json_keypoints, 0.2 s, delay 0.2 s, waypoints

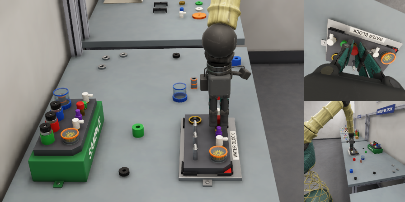R 707 -58 938, 0 1 -100, 45 89 0, 16. Camera 1275 919 1684, -31 -80 -52, -92 39 -5
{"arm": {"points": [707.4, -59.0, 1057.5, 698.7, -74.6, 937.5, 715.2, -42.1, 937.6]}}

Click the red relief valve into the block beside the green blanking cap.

{"arm": {"points": [707.2, -59.5, 1035.5, 700.0, -71.9, 915.4, 713.3, -44.6, 915.6]}}
